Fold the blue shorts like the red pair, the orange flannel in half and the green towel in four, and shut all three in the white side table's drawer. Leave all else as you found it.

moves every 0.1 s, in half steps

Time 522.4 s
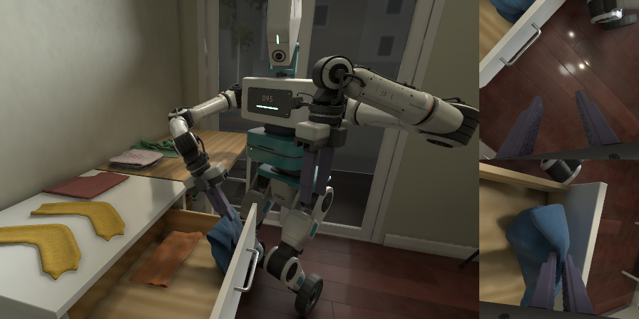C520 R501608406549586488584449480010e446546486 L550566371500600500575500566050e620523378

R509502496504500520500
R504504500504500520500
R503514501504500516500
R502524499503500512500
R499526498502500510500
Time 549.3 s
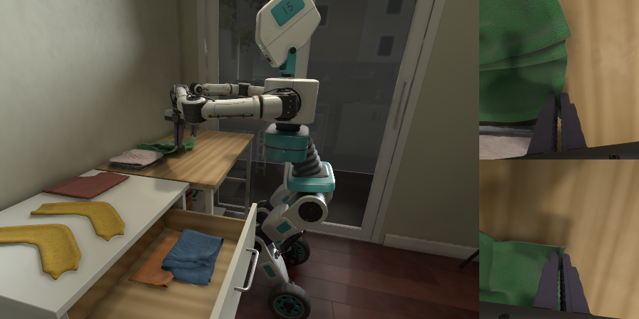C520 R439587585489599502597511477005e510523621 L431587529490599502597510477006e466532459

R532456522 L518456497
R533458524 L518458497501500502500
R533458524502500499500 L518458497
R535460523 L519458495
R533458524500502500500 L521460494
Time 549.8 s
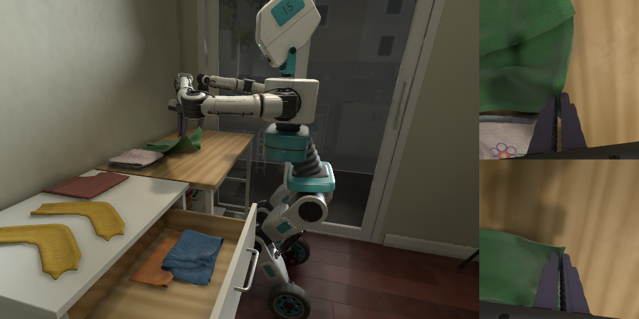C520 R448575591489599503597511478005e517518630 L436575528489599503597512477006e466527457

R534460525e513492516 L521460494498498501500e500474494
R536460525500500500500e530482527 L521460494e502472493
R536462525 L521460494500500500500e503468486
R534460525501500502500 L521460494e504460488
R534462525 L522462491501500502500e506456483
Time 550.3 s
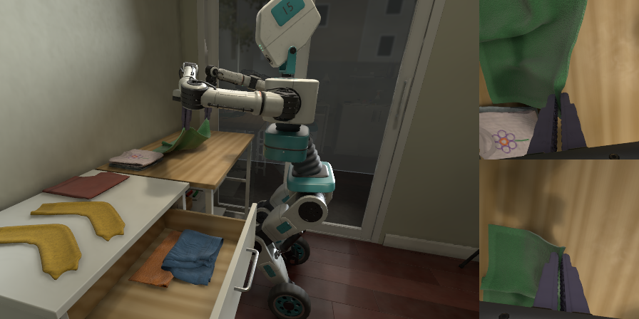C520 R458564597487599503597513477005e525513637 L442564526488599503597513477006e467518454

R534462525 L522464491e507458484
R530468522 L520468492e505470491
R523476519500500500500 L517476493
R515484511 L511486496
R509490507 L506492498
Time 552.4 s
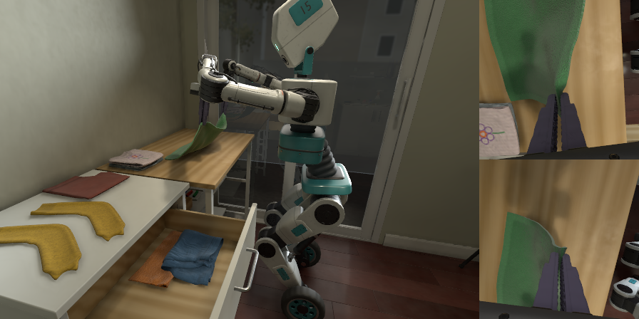C520 R480556598487599503597513478005e550511637 L462557520487599503597513477006e486511447

B477500500
hold
hold
hold
hold
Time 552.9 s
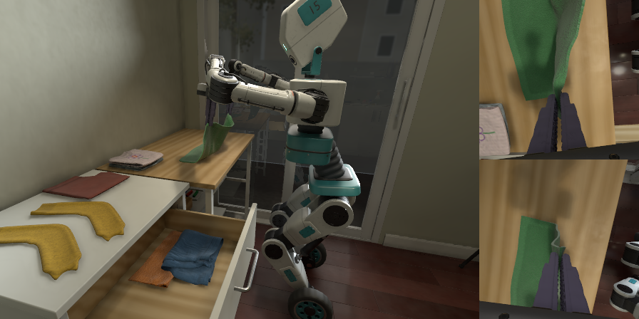C520 R488557596487599503597513477005e556511635 L470557518487599503596514478006e492511445

hold
hold
hold
hold
hold
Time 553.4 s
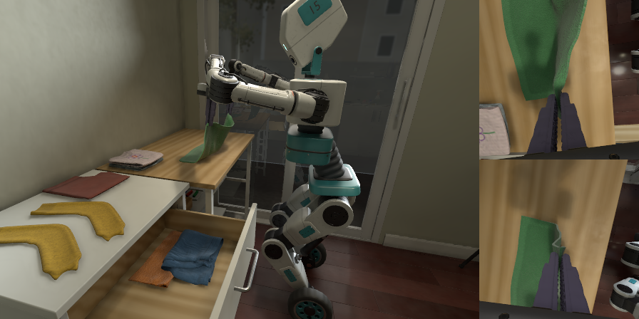C520 R488557596487599503597513478005e556511635 L470557518487599503596514477006e492511445

hold
hold
hold
hold
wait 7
R502502499 L502502499
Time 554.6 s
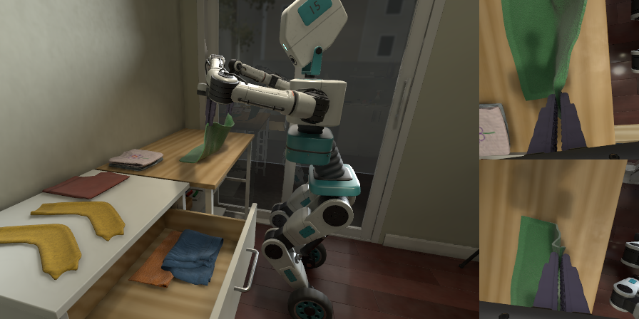C520 R488557596487599503597513478005e556511635 L470557518487599503596514477006e492511445

R504504500 L503504497
R507508502 L504508494
R509512501 L506510493
R512516502 L509514490
R516518502 L512518487
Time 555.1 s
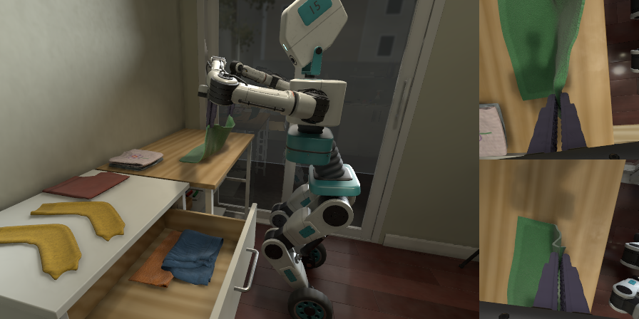C520 R490559596487599503597513478005e558512637 L472559517487599503596514477006e492513443

R518520502 L513520484
R515520500 L514520486
R515520500 L514520486
R516520502 L511520485
R517522504 L511520485
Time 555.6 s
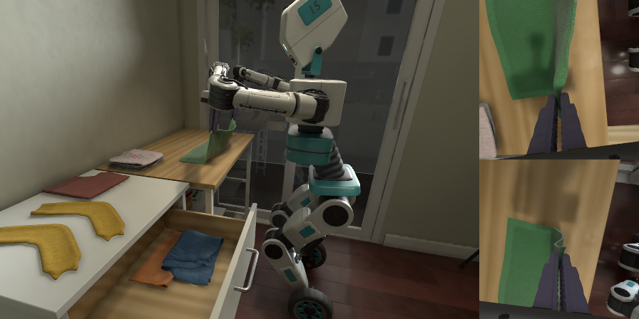C520 R494564597487599503597513478005e561515639 L475564513487599503596514477006e492516438

R516522502 L512520487
R516520502 L512520487
R517518500 L512520487
R515516500 L512516487
R510514503 L509512490
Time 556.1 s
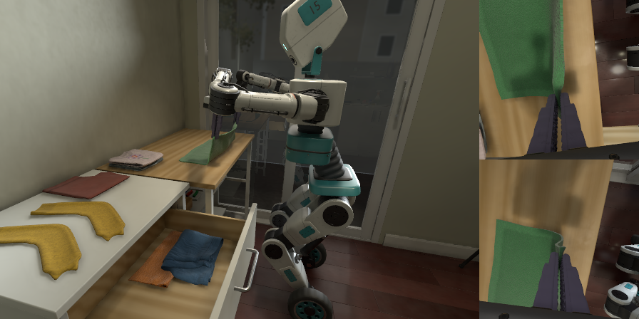C520 R499570597487599503597513478005e565517642 L478570509487599503596514477006e493519433

R507510502 L504508494
L503506497
R503502501501502502500
R500500500
R500500500500500500500
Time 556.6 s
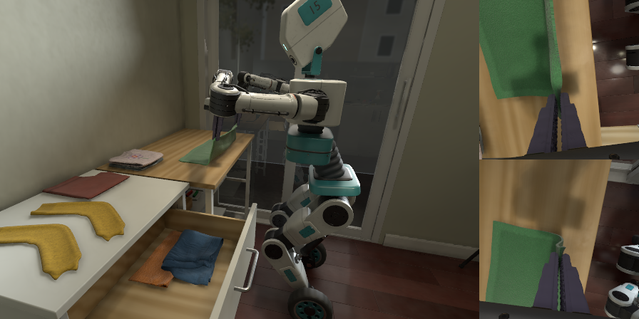C520 R500572597486599503596514477005e566518642 L479571508487599503596514477006e494520432

hold
hold
hold
hold
hold
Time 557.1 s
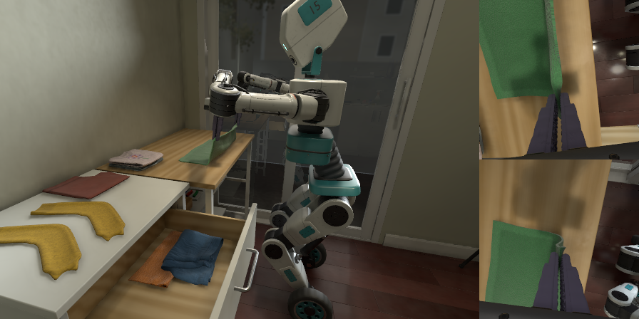C520 R500571597487599503596514477005e566518642 L479571508487599503596514477006e494520432

R496500501 L496500501
R492500501 L494500500
R486500503 L488502503
R483502505 L482502503
R476504505499500498500 L474502506499500498500
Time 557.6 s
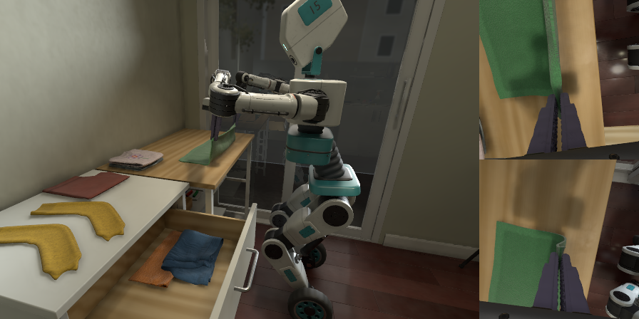C520 R497572598487599503596514477005e565518641 L476572508487599503596514477006e493520433

R470504505 L471504507
R468504506499500498500 L468506506499502498500
R469506508499500498500 L470504505499502498500
R471506507 L471504507499500498500
R472508507501500497500 L471506507499500498500
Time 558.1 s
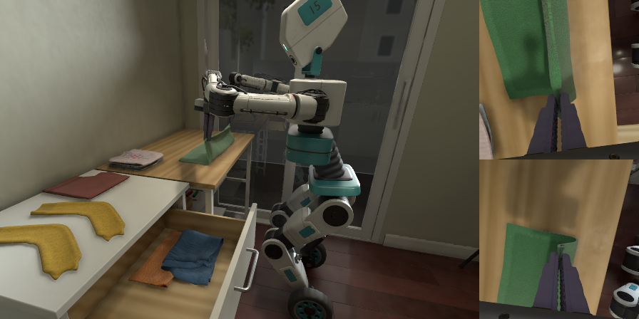C520 R489573600489599502597511477005e559519639 L468573510489599502597511477006e492521437

R474508506500500496500 L471510507499500498500
R476510505499500496500 L472512507499500496500
R479512506499500496500 L472512505499500496500
R479516506500500496500 L472514507499500496500e497498519
R478518504500500496500 L474518506500500496500
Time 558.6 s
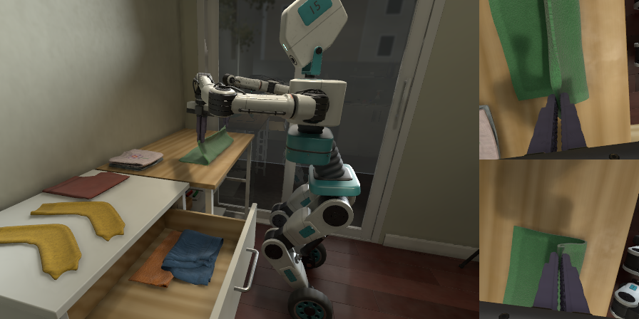C520 R483576602493600502597507478005e553519635 L461576512493600501597507476006e491521442

R480518504499500496500 L474518506500500496500
R481518505498500494500 L474520506499500496500
R481520505 L474520506499500496500
R480520504500500496500 L476520505499500496500
R478520504500500494500 L476520505499500496500
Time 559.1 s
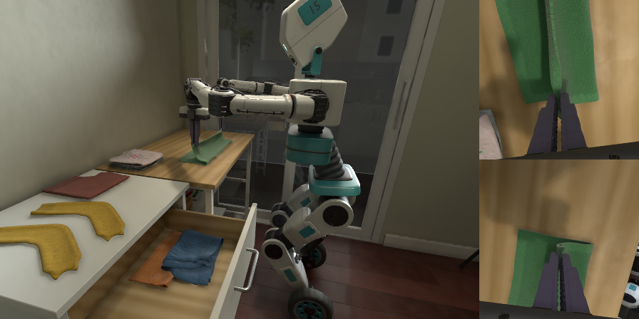C520 R477581603498600501597502478004e548521631 L454581514498600500597502476006e490523448

R479520506498500494500 L476520505500500496500
R479522506498500494500 L478522504500500494500
R478522504500500494500 L478522504498500494500
R478524504500500494500 L478522504499500496500
R479522506500502496500 L478522504499500496500
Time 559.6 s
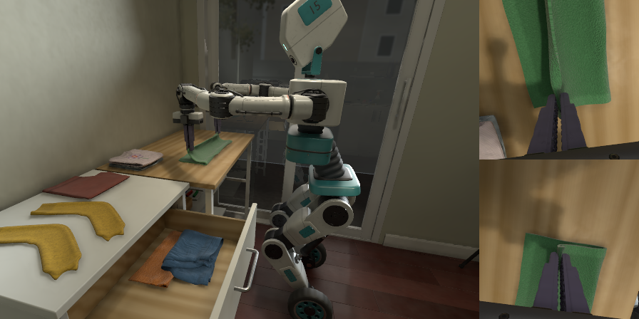C520 R471588604504600499597496478004e541524625 L448587515503600499597496476006e490526456

R479522506499502496500 L480522504498500494500
R481524505498500494500 L480522504498500494500
R480524504500500494500 L480522504499500496500
R482518503500500496500 L483520505499500496500
R486514503500500496500 L484516504
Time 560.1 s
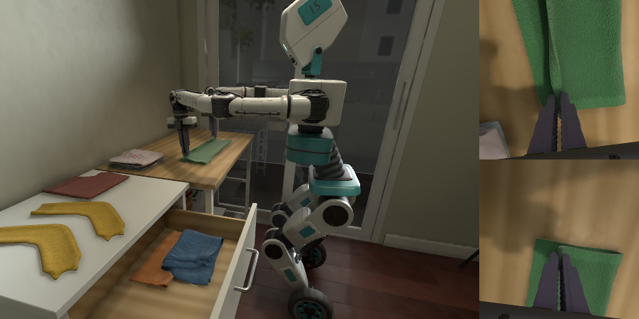C520 R466593606509600498597491477004e535526617 L442593516509600497597491476006e491528467

R493510503 L490510502499500498500
R496506501 L494506500
hold
R500500500499500498500
hold
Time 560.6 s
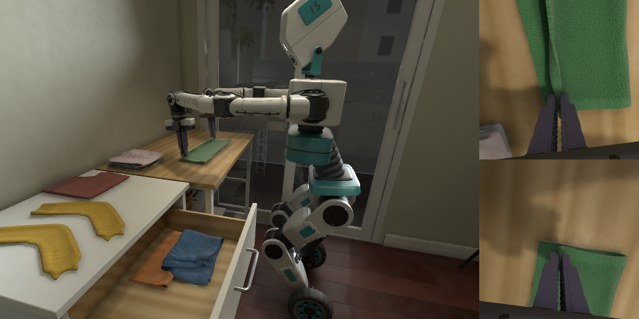C520 R465595606510599498597490477004e533527614 L441595517510599497597490476006e492528470

hold
R500500500
hold
R500500500500500500511 L500500500500500500509
L500498500
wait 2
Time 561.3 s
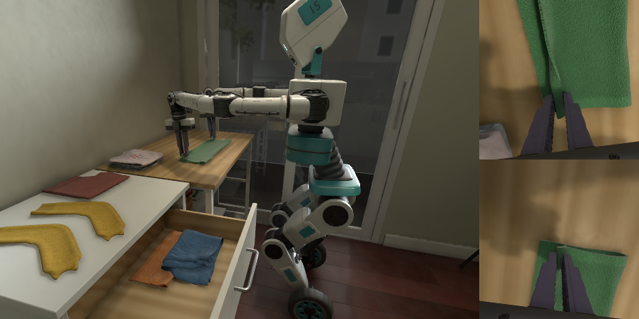C520 R465595606510599498597490477009e533527614 L441595517510600497597490476015e492528470

hold
hold
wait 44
R500498500500500500515 L500500500500500500515
hold
L500498500
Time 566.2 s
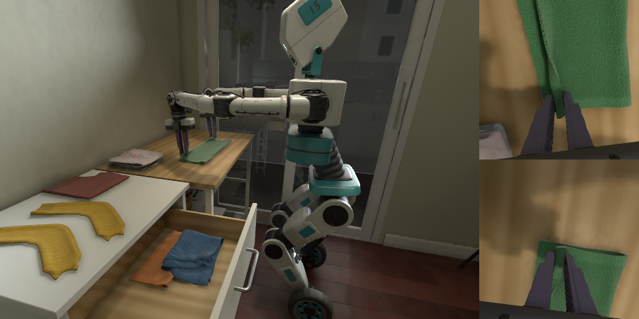C520 R465595606510599498597490477026e533527614 L441595517510599497597490476015e492528470

hold
hold
hold
R500500500500500500515 L500500500500500500515
R500498500
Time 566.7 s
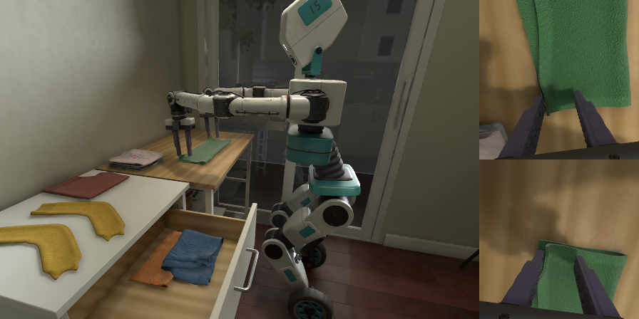C520 R465595606510599498597490477045e533527614 L441594517510599497597490476045e492528470

hold
hold
R500500500500500500515 L500498500500500500515
R500498500
L500498500
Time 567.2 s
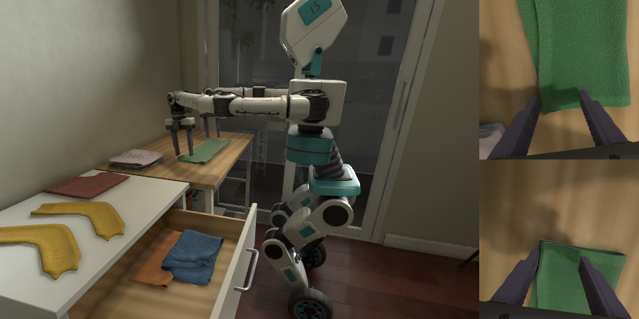C520 R465594606510599498597490477060e533527614 L441594517510599497597490476060e492528470

hold
R500500500500500500515 L500500500500500500515
L500498500
hold
hold
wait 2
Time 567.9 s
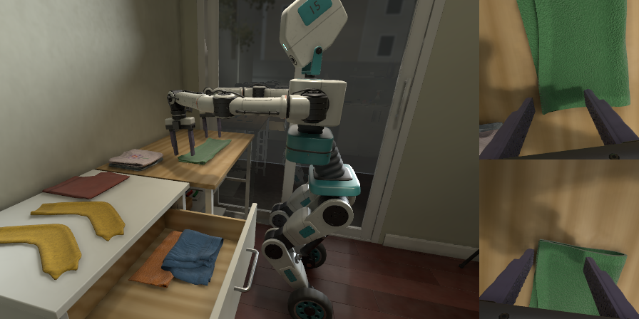C520 R465594606510599498597490477075e533527614 L441594517510599497597490476075e492528470

R500496500500498500500 L501498497500498500500
R502494499500494500500 L503494497500496500500
R502490499499490503500 L504486494501492502500
R504486500499486503500 L508480493501490504500
R506478500499480503500 L510474487500486506500
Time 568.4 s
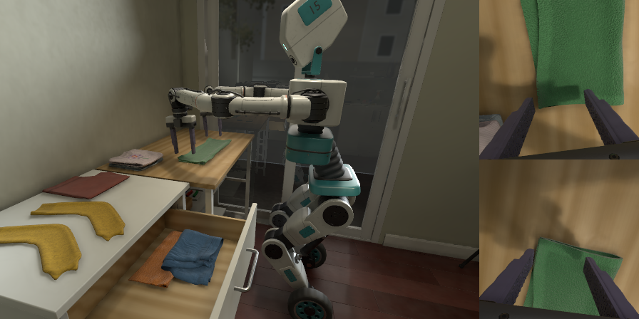C520 R465591606509600498599491486075e534526616 L442591515507600498598492483075e491527465

R506476498500476504500 L512470482501484508500
R506480500500474504500 L513470480503482507500e496484441
R506484500498474505497 L515472479503482507500
R506490500498474505500 L515476479502480506500
R506496498497474503500 L515480477501476504497
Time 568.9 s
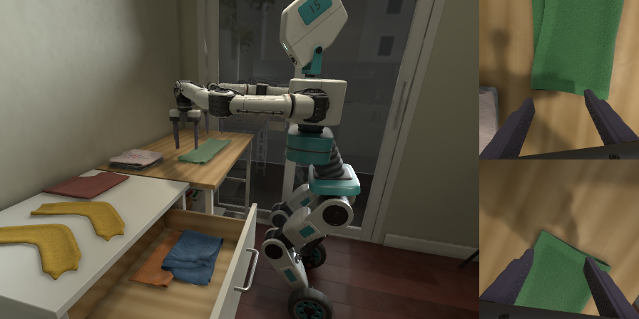C520 R467587606505600499599496511075e537523621 L446583510500600501600500501075e490524450

R506500498497474503500 L515482473501474502500
R506500498497474503496 L515484468501474502500
R506500500497474503500 L517484466503474501500
R506500500497476503497 L516484464503474501500
R508502499497476503500 L517484461503474501500
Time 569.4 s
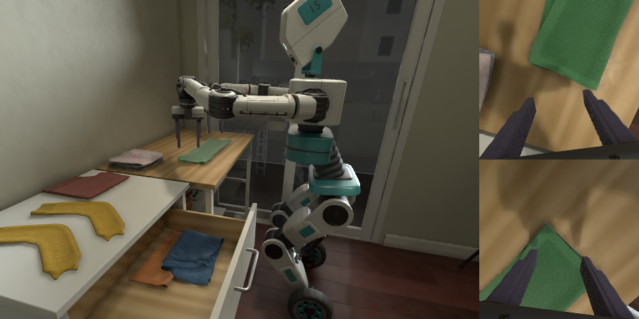C520 R469587605502600497594500535065e540524624 L450578500497600502597502526072e492523438

R508502499497474503497 L517486461503474501497
R506502498497474503500 L516486459503474501500
R506502500497474503497 L517488457503474501500e518490452
R506502500497476503500 L517488455501474502500
R506500500497476503500 L515486456501474502497
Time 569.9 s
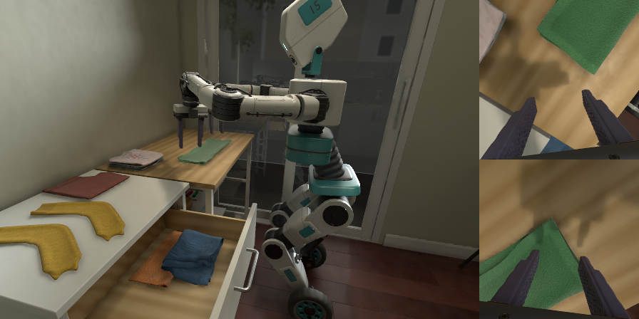C520 R470587605499600494583504556059e543525627 L454575489494600503587504549066e496522424

R506502500497474503500 L515488456503474501500
R507502497497474503495 L517490455503474501500
R507502497497474503500 L515490456503474501500
R506502500497476503497 L515490456503474501500
R506502500497476503500 L515490456503474501500
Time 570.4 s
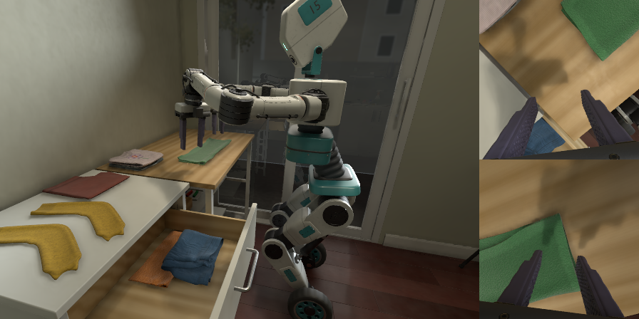C520 R472588605498600491566508574051e546526630 L458572476491599505572503570066e503522412

R506502498497474503500 L514490458501474502496
R504504499497474503500 L512492459501474502500
R504504500497474503495 L511492461503474501495
R506504500497476503500 L511492463503474501500
R506504498497476503500 L512492465503474501500
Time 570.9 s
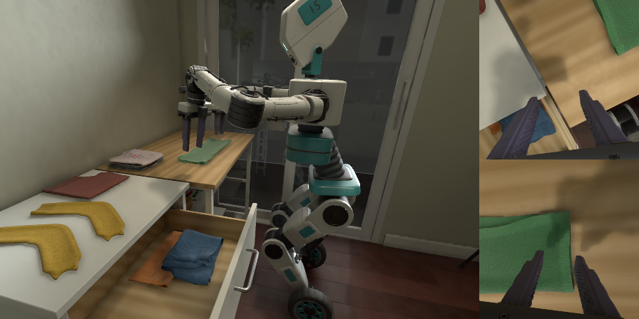C520 R474589604497599488546512588046e548527631 L461569465488599504552503585061e509522403

R504506499497476503500 L508492467503474501500
R504508499499476503500e503498503 L507494469503474501500
R504520499499480503500 L507494474503474503500
R502532499499482503497 L508494476503474503500
R503536501499486503500 L505496481503478503500
